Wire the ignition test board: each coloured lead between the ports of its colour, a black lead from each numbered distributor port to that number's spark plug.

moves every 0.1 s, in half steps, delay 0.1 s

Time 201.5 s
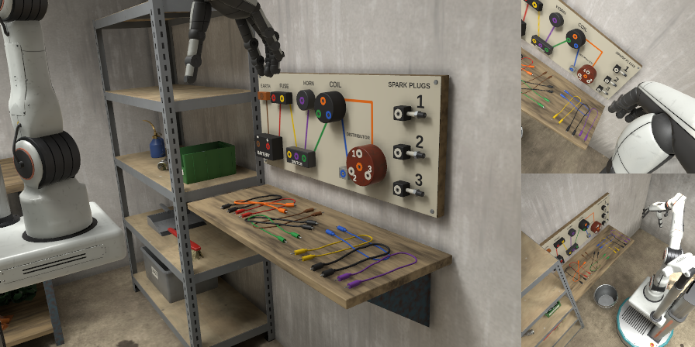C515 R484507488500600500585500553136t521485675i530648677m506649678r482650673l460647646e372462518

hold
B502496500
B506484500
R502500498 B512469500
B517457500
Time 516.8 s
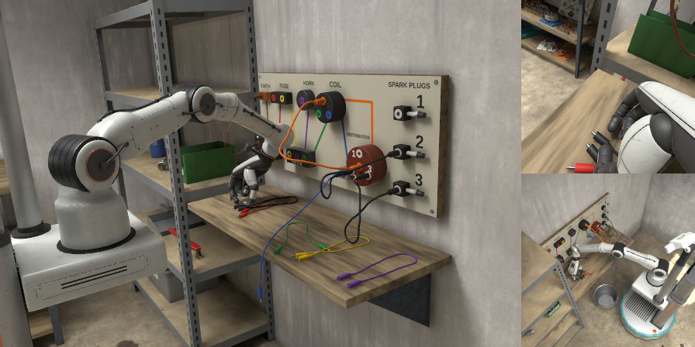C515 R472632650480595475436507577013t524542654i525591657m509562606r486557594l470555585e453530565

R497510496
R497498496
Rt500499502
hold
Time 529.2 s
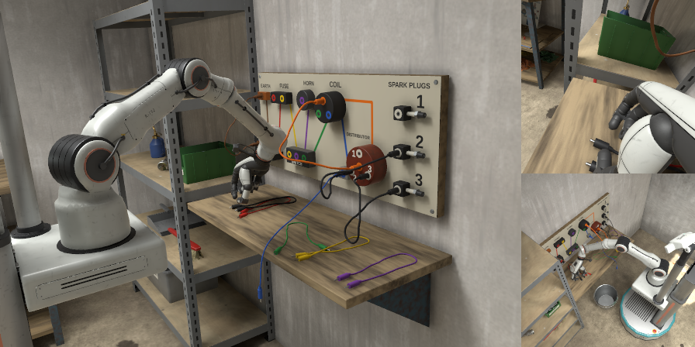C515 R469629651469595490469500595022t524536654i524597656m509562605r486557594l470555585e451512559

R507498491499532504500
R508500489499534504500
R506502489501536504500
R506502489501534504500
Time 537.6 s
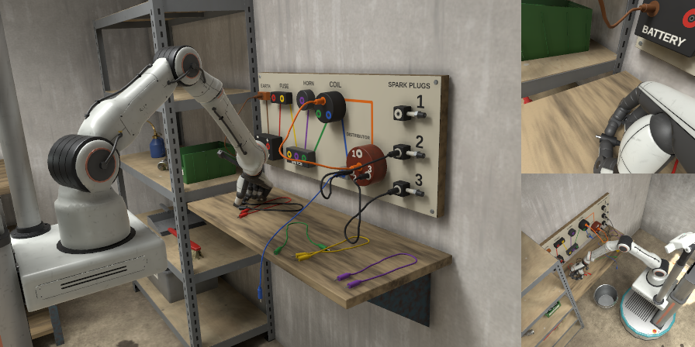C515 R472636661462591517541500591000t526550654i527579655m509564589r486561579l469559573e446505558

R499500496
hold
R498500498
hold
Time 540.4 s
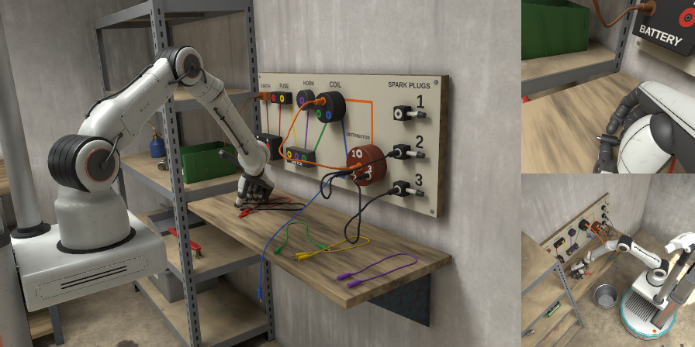C515 R474636660462591517541500591007t525546654i526586656m509562601r486558589l469556582e446505557

R498500498500500500500t499500501
hold
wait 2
R499504496
R499510496
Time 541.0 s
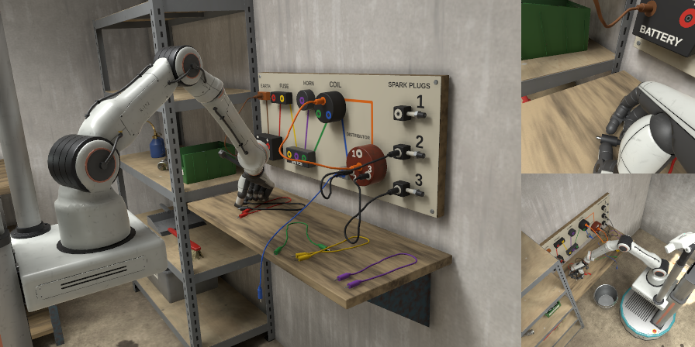C515 R474636660462591517541500591006t525546655i526586656m509562601r486558590l469556582e446505557

R499514496
R498498498
Rt498500501i499501500
hold
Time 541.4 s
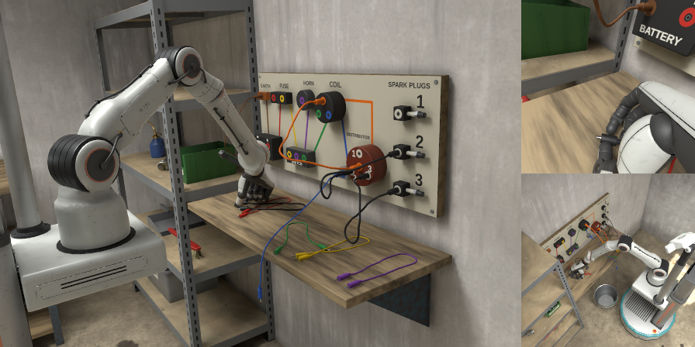C515 R474636660462591517541500591006t525547654i526586656m509562601r486558590l469556582e446505557

R499500496
hold
hold
hold
Rt499504500i500496500m499500505r500499504l501499503
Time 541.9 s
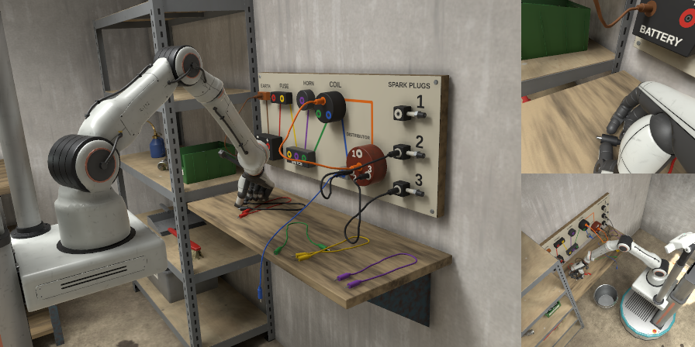C515 R474636660462591517541500591006t525547654i525587656m509562601r486558590l469556582e446505557

Rt500505500
Rr500500503
Rt500498500i501495500
Rt500505497i501493497m500501499r500501499l500501499
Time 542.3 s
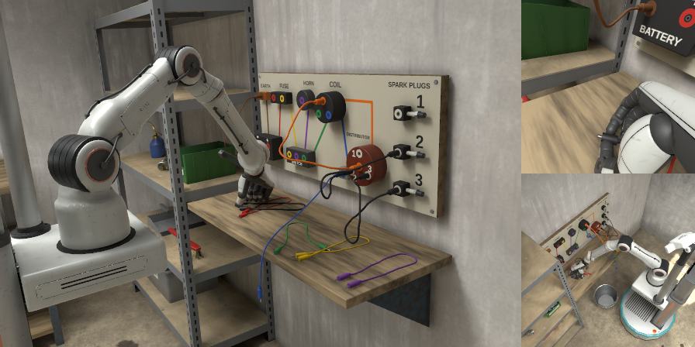C515 R474636660462591517541500591001t525550655i525585657m509561605r486557594l470555585e446505557

Rt502515492i503484491m500500496r500500496l501501497
Rt503523489i504481488m500500495l501501496
R498500498t502517492i503485492m500500495r500500496l501501496
Rt501514495i502488495m500500495r500500496l501501496
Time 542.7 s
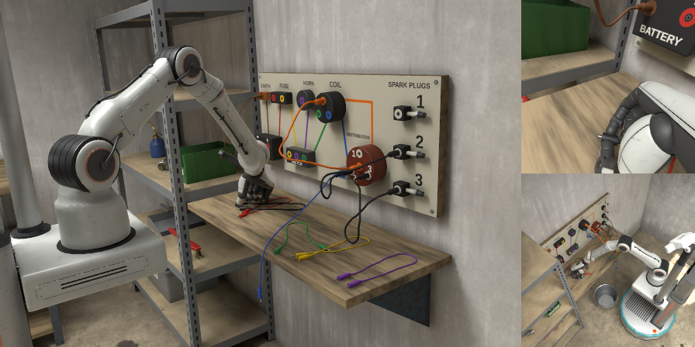C515 R474636660462591517541500591000t525552653i526581655m509561601r486557590l470556581e446505557

R498500498t501510496i502491496m500500496r500500496
R496502497m500500496r499501496l500501497
Rt501513494i502488494m500500496r499501496l500500497
Rt502515492i502485492m500500496r500501496l500501497
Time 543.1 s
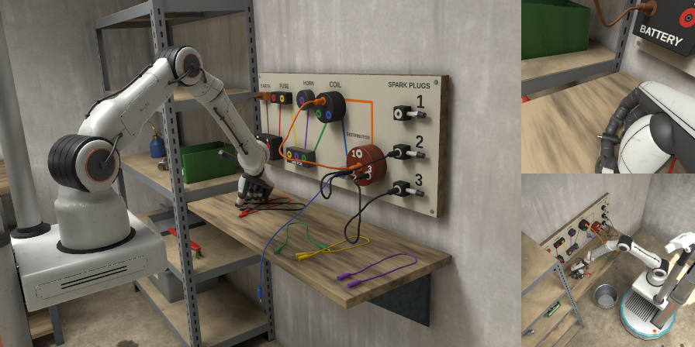C515 R474636660462591517541500591000t525552654i526582656m509562596r486558585l470557577e446505558

R499500496t502518491i503483491m500500496r500501496l500501497
Rt503520490i504481489m500501496l500501497
R498502498i504480489r499501497
Rt502516492i503484492m500501497r499501497l500501498
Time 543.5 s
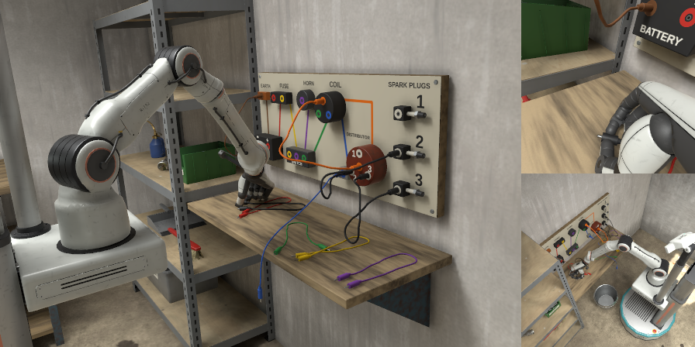C515 R474636660462591517541500591000t525552654i526582656m509562591r486559581l469558573e446505557

Rt501513494i502488494m500501497r500502498l500501498
Rt502515493i502486493m500502498r500502499
Rt502518491i503483491m500501500r500502499
Rt503520489i504481489r499502500
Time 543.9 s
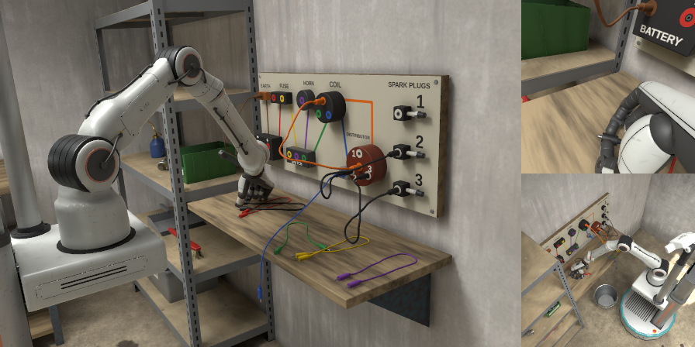C515 R474636660462591517541500591000t525552654i526582656m509564587r486560579l469559571e446505558

R498498498t501513494i502488494r500501500
Rt500502499i500498499m500500499r500499500
Rt500499500i500501500m500500499
R499500496t500498500i500501500
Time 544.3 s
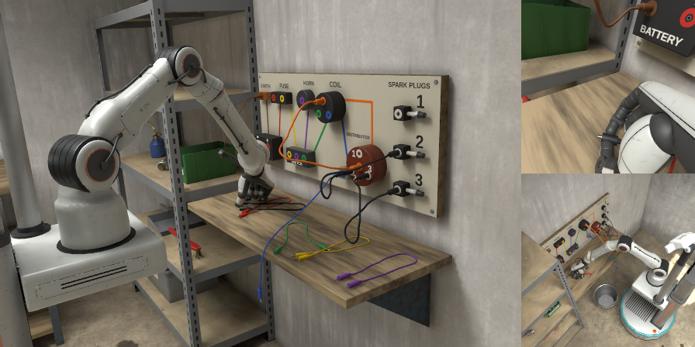C515 R474636660462591517541500591001t524551654i526582656m509564588r486561579l469559571e446505558

Rt500498500i500502500
Rt500498500i500502500
Rt500493501i499507500m500499505r500499502l501498503
Rt500492501i499507500m500499508r500498508l501497507
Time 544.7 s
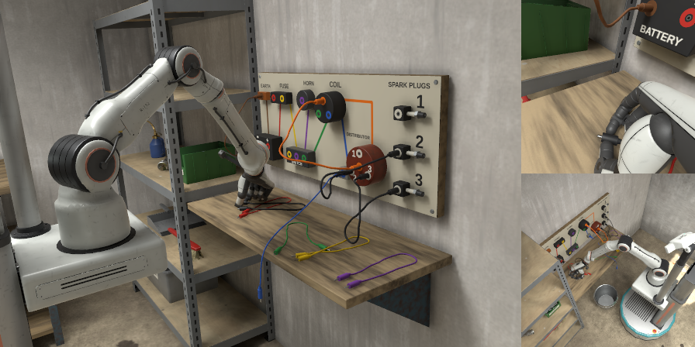C515 R474636660462591517541500591004t525549654i526585656m509564587r486560579l469559571e446505557

Rt500492501i499507500m500499508r500498507l501498506
Rt499494501m500500509r500496506l501498508
Rt499495501i499502501m500500509r500499507
Rm500500508l501499506
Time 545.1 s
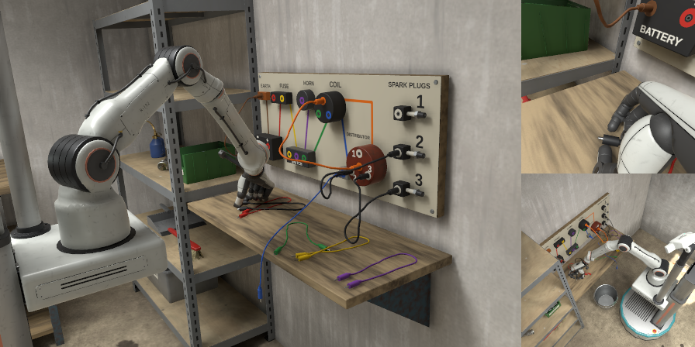C515 R474636660462591517541500591015t525541654i525592656m509563598r486556587l469556580e446505557

Rt499499501i499502501m500499505r500501506
R498500498t500504500i500499500r500501503
R499498496t501510498i501494498m500500498r500501499l500501498
R503498494t501515495i502488495m500500495r500500496l501500496
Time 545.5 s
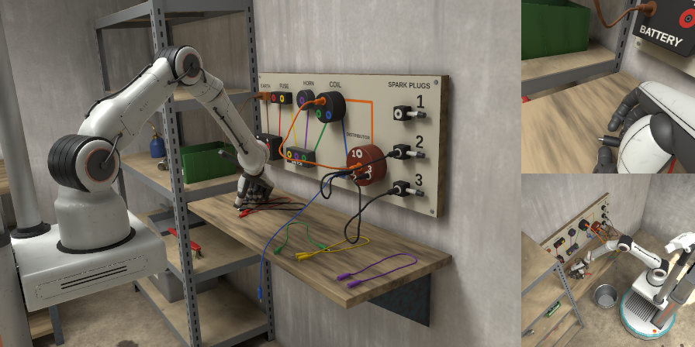C515 R474636660462591517541500591014t524542654i524592656m509562605r486557594l470555584e446505557

R507498493t502517493i503485493l501501496
R509498493t499494502i499503502m500500503r499500502l500500503
R507498493t499490504i499507504m500500503r499500503l500500503
Rt499488504i498509504m500500503
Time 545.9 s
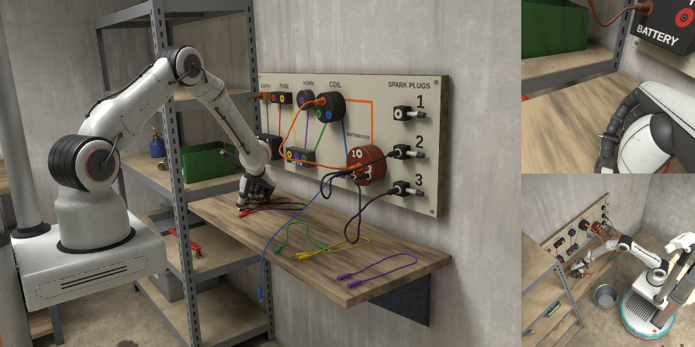C515 R475636660462591517541500591003t525550652i526586654m509561602r486557592l470556583e447505557

R501500496t499495502i499504502m500500502r500500501l500500501
Rt500499500i499500500
Rt500501500i500498500
hold
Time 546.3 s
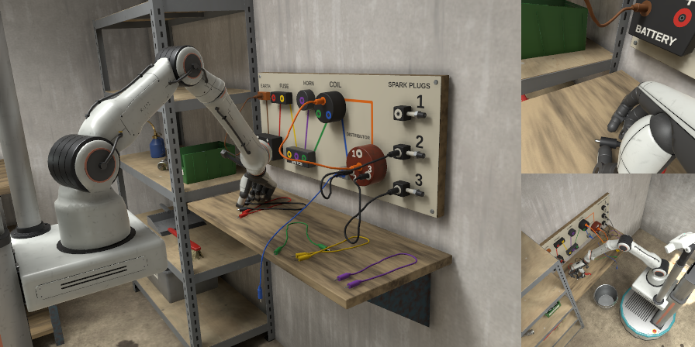C515 R476636659462591517541500591014t524542655i524592657m509561605r486557593l469556584e447505557

hold
hold
Ri500499499
hold
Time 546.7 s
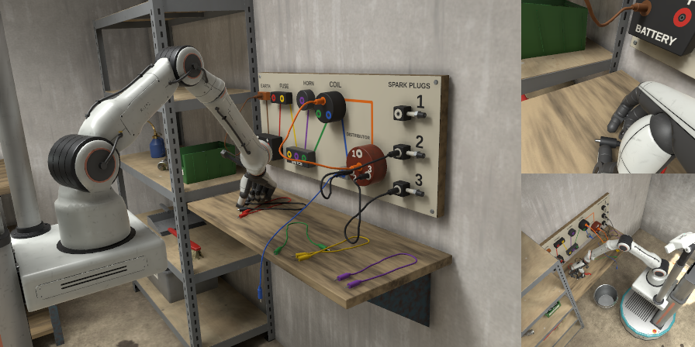C515 R476636659462591517541500591012t524543655i524591657m509561605r486557594l469556584e447505557

R497500492t500501499
R497498490
R503498490i500500501
R507498493
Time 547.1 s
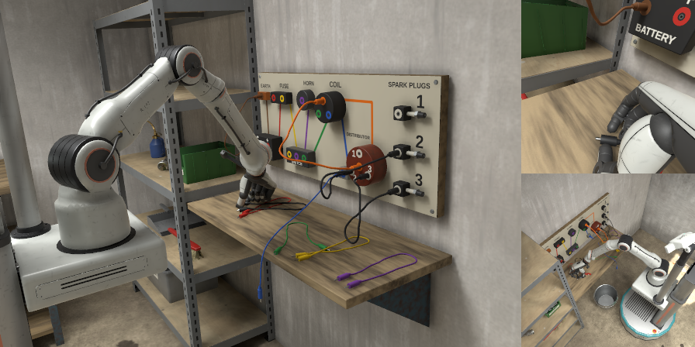C515 R475636658462591517541500591011t525544654i525590656m509561605r486557594l469556584e447505556

R507500493t500499500
R505500495t500499501
R503500496
Ri500501500
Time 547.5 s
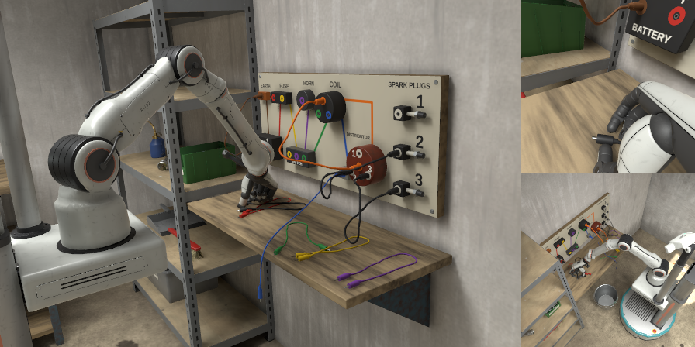C515 R477636658462591517541500591011t525543654i525590657m509561605r486557594l469556584e448505556

hold
hold
Ri499501500
R498504498t499500500
R499510496
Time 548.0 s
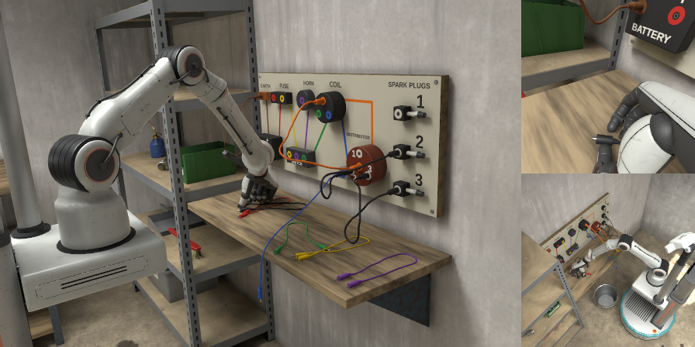C515 R477636658462591517541500591012t525543655i525591657m509561605r486557594l469556584e448505556

R498498498
R499498496
hold
hold
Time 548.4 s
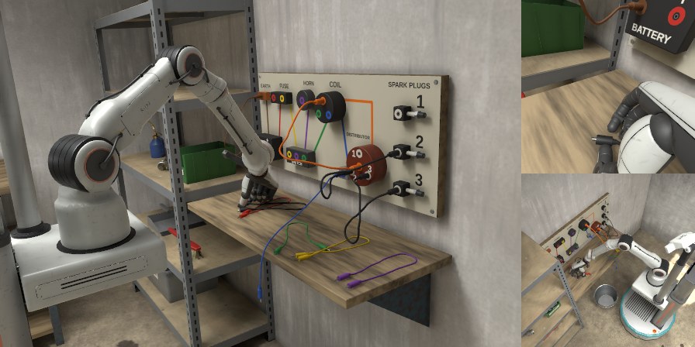C515 R477636658462591517541500591012t524543655i524591657m509561605r486557594l469556584e448505556

Ri500499500
Rt500499500
Rt500501500i500498500
Rt500504500i501495500
R498500498
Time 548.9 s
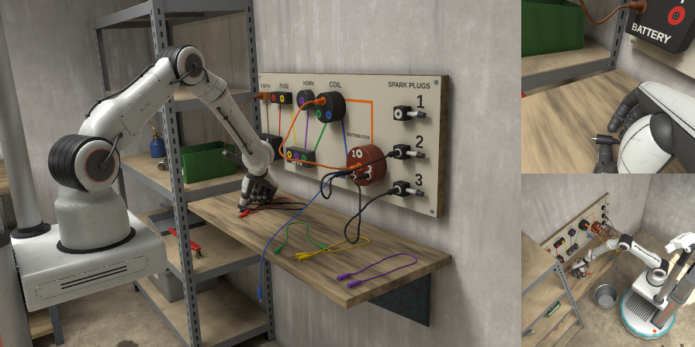C515 R477636658462591517541500591012t524543654i525590656m509561605r486557594l469556584e448505556

Rt500504500i501495500
R498500498i500495500
Rt500502500i500495500
Rt500503500i500495500
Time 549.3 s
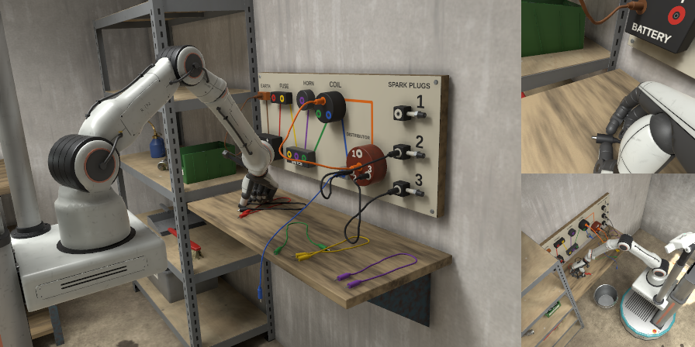C515 R477636658462591517541500591004t525547654i526585657m509561605r486557594l469556584e448505556

Rt500500499i500498499
R498502498t501510495i502489494m500500497r500500497l501500498
Rt502520490i504481488m500499495r500500496l501501496
Rr500500496
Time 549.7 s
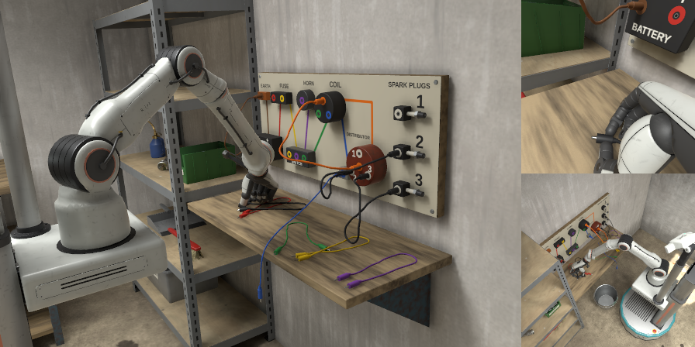C515 R477636658462591517541500591002t525548654i526581656m509561605r486557593l469556584e448505556

Rt502518492i503484492m500500495r500500496l501501496
Rt501513495i502488495m500500495r500500496l501501497
Rt501511496i501491497r500501496l501501497
Rt501512495i502489495m500500496r500501496l500501497
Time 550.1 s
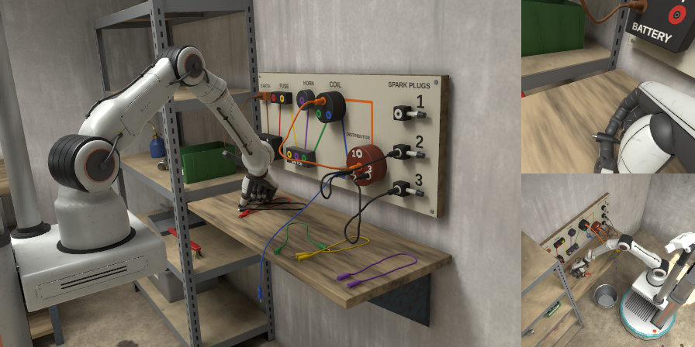C515 R477636658462591517541500591000t525550654i526580655m509561598r486557588l470557579e448505556

Rt501515493i502486493m500500496r500501496l500501497
Rt502517492i503484491m500500496r500501496l500501497
Rt502520490i503482489m500501496r500501496l500501497
Rt502522488i503479487l500501497
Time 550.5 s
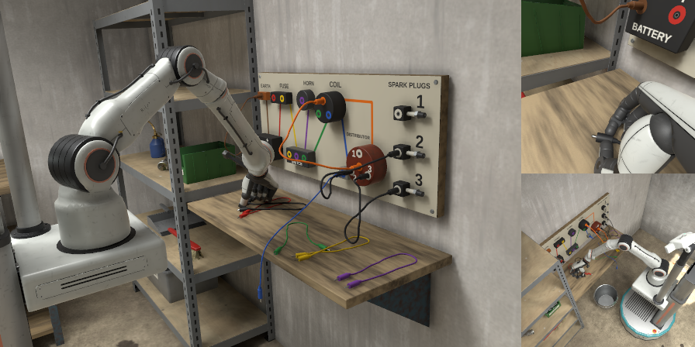C515 R477636658462591517541500591000t525550654i527580656m509561593r486558583l469559575e448505556

Rt503525487i502478486m500502498r499502498
Rm500502498
Rr499502499
R498502498i504479488
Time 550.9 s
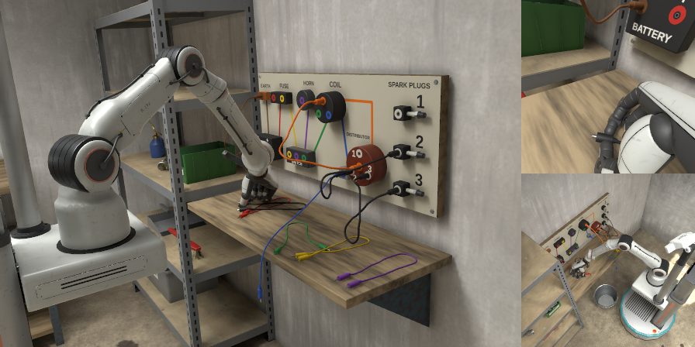C515 R477636658462591517541500591000t525550654i527579655m509563590r486560580l469560572e448505556

R498498498
R499482496
R498462498t503524487r500501499
R500438498502502500500t503520490i504483491m500501499r500501498l500500499
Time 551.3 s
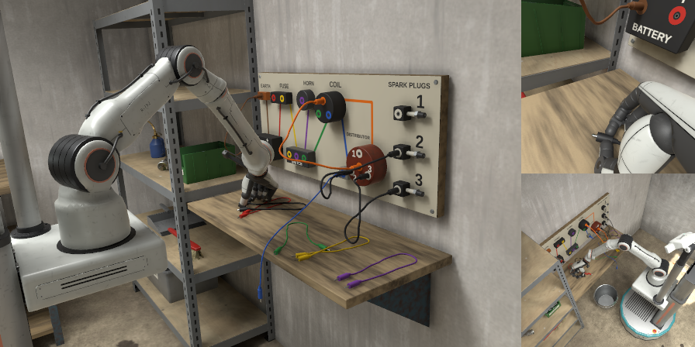C515 R477635658462591517541500591000t525550654i526580655m509564589r485561580l469560572e448504556

R499422496501502504500t502515492i503487493m500501497r500501497l500501498
R499416494500506512500t502512494i502490495m500501498r500502498
R501420494498508518500t502515493i502487494m500500499r500501500l501500500
R499428496495508520500t502517491i502484492m500500502
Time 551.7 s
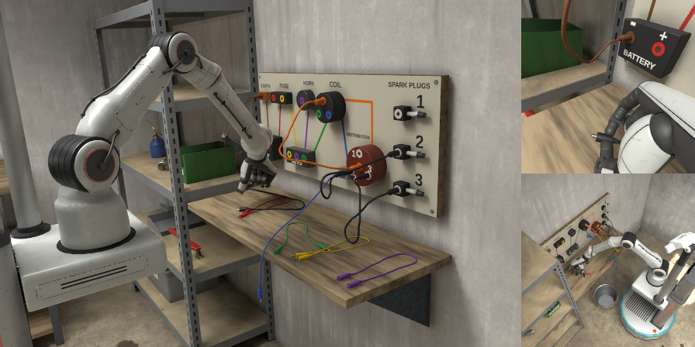C515 R477619658459589519544500590001t525550654i527580656m509565586r486562577l468561570e444496551

R499428496492508517500t502520490i503482490l501499501
R499428496490508515500t503522488i504480488m500499502
R499430496490508515500t503524487i503477486r499500501
R499430496488510513500t504525486i500478486l500500501
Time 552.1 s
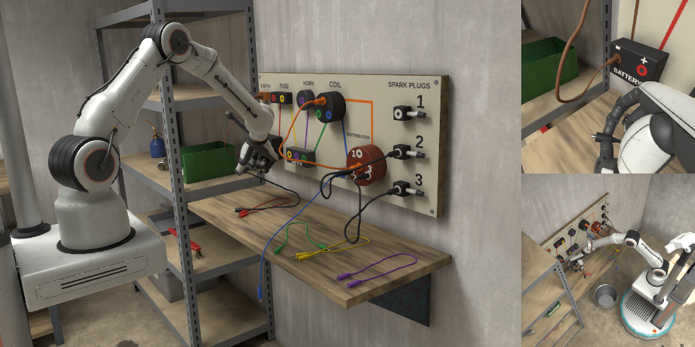C515 R476604657450585518549511587001t525550654i531580656m509565588r486562578l469560571e442490546

R499428496487512510500
R496428497485512508500
R496426497485512506500
R496428497485514504500
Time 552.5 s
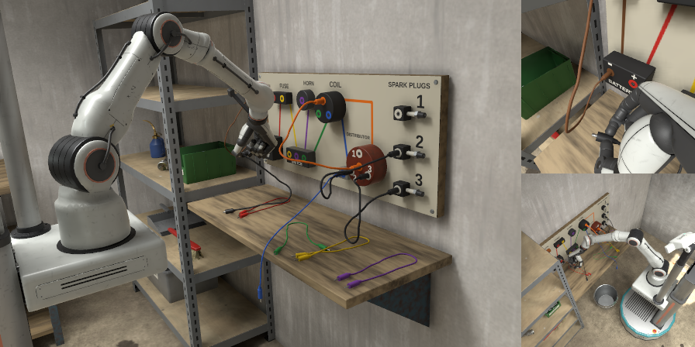C515 R475588657444582515555523580000t525550654i526580656m509564589r485562579l468560572e438485543

R496428497484518502500
R498426498484520500500
R501426496486522498500
R503426496486524496500
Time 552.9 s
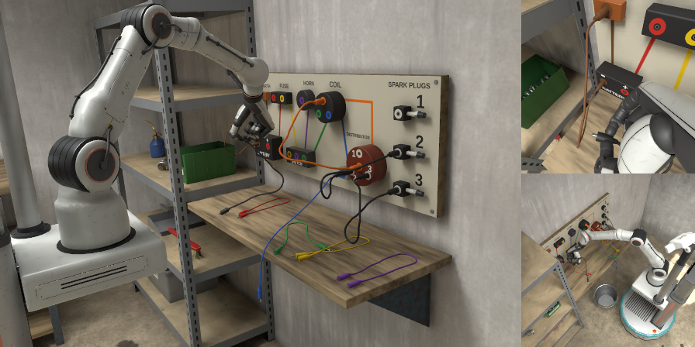C515 R475573656445582514565532569000t525550654i526580656m509564589r485562579l468560572e433480540

R502424498486526496500
R502426498489526494500
R503426496491528493500
R503428496491530491500
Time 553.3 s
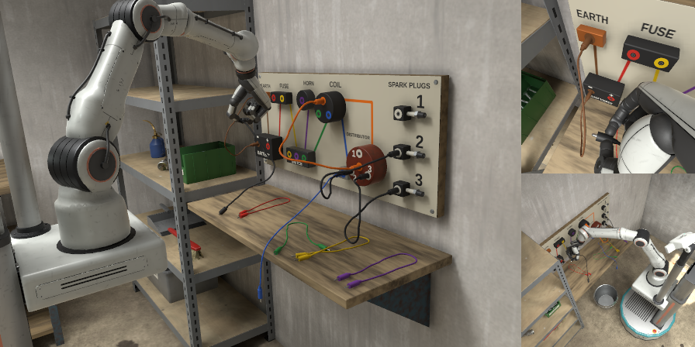C515 R476558656450585517578536551000t525550654i526580656m509564589r485562579l468560572e428477537

R503428496493532489500
R501428496496534487500
R499428496498534488500
R499430496502534488500
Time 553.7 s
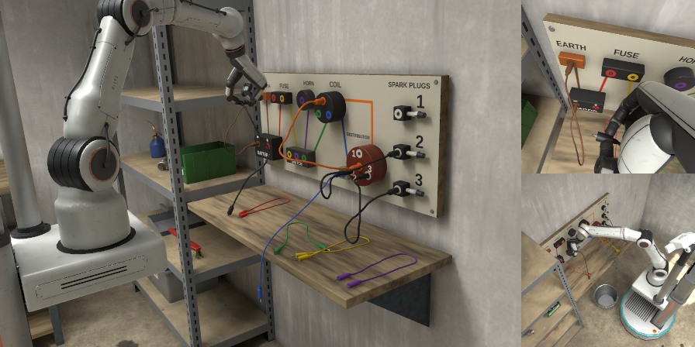C515 R478543656462589525591531528000t525550654i526580656m509564589r485562579l468560572e422473534

R501434494504536486500
R503440490504534486500
R508448487504534486500
R515460482504534486500
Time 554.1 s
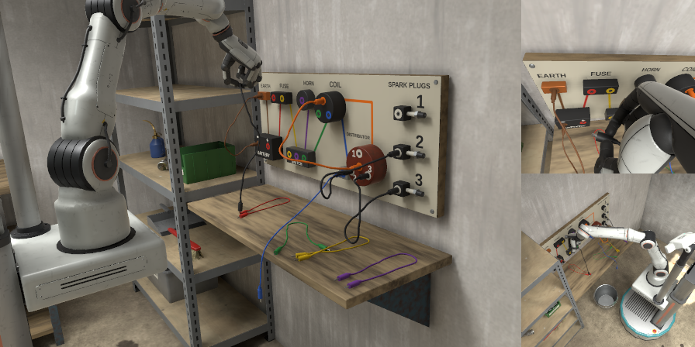C515 R480528656479591535598522503000t525550654i526580656m509564589r485562579l468560572e417471532

R521468479506534487500
R526474475506536489500
R528480471506534489500
R528486469506534487500
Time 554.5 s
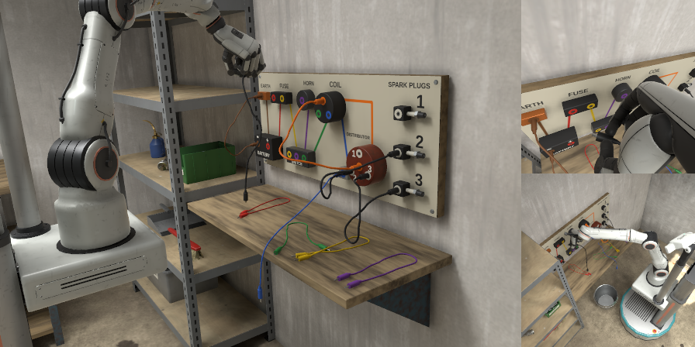C515 R486521652498590543597513478000t525550654i526580656m509564589r485562579l468560572e415470530

R528490469506534485500
R524496473506534483500
R522500473508534483500
R529510464506528485500
